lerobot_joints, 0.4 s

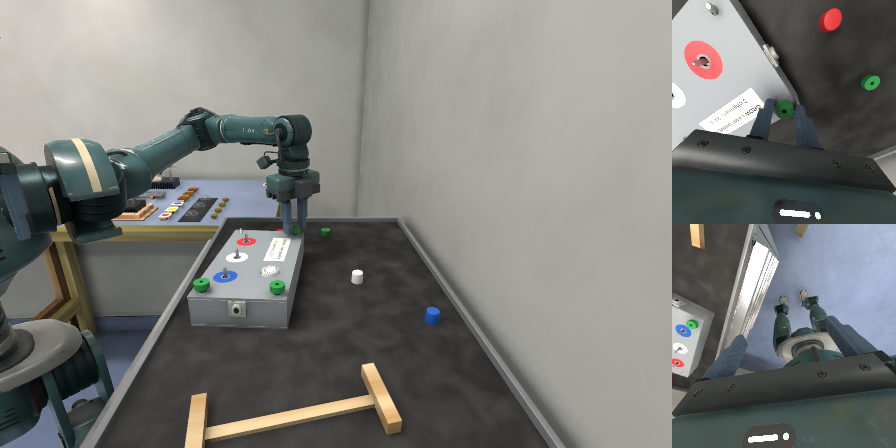R joints 126 7 -80 97 -52 97 -84, 284 52 1300, 0 0 -100, 0 -100 0, 110. L joints 66 123 -59 112 -75 94 -9, 206 557 1162, 0 1 -100, 2 100 1, 29. Torso joints 495. Base. Camera 778 105 1457, -65 66 -37, 70 71 3
{"right_j1.pos": 126.3, "right_j2.pos": 6.5, "right_j3.pos": -80.4, "right_j4.pos": 96.6, "right_j5.pos": -52.2, "right_j6.pos": 97.5, "right_j7.pos": -84.1, "right_grip.pos": 100, "left_j1.pos": 65.7, "left_j2.pos": 123.4, "left_j3.pos": -59.3, "left_j4.pos": 112.0, "left_j5.pos": -74.8, "left_j6.pos": 94.1, "left_j7.pos": -8.7, "left_grip.pos": 26, "t1.pos": 494.8, "forward.pos": 0.0, "left.pos": 0.0, "turn_left.pos": 0.0}

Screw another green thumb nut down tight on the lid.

{"right_j1.pos": 126.4, "right_j2.pos": 6.5, "right_j3.pos": -80.3, "right_j4.pos": 96.5, "right_j5.pos": -52.2, "right_j6.pos": 97.5, "right_j7.pos": -84.2, "right_grip.pos": 100, "left_j1.pos": 60.3, "left_j2.pos": 125.0, "left_j3.pos": -57.1, "left_j4.pos": 111.8, "left_j5.pos": -72.5, "left_j6.pos": 91.1, "left_j7.pos": 43.6, "left_grip.pos": 26, "t1.pos": 494.1, "forward.pos": 0.1, "left.pos": 0.1, "turn_left.pos": 0.0}
